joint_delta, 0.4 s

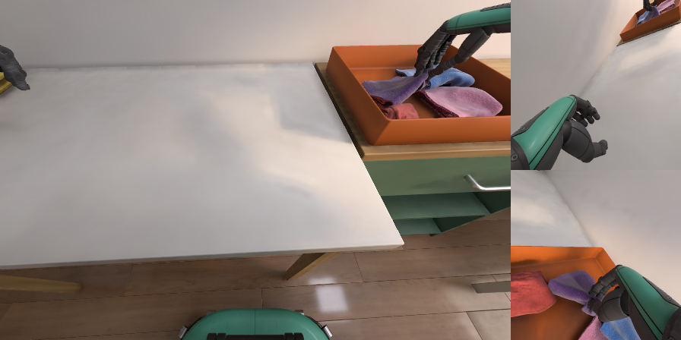R joints 119 67 -84 72 114 -65 -36, 669 -388 884, 10 9 -99, 78 61 14, 4, tips 15 38 124, 23 56 126, 4 57 126, -13 49 122, -27 50 110. L joints 14 80 39 106 103 -79 -18, 516 403 927, 12 -9 -99, -84 52 -15, 40, tips 15 -20 124, 21 -74 125, 4 -74 125, -13 -75 122, -28 -77 109. Torso joints 80. Base. Head 0 32. Camera 247 0 1084, 59 0 -81, 0 -100 0

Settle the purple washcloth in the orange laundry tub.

R523456526454497476513496t504535482i496478490m500489494r500500500l500500500 L500500500500500500500501t500500500i500500500m500499500r500500500l500500500 B500500500
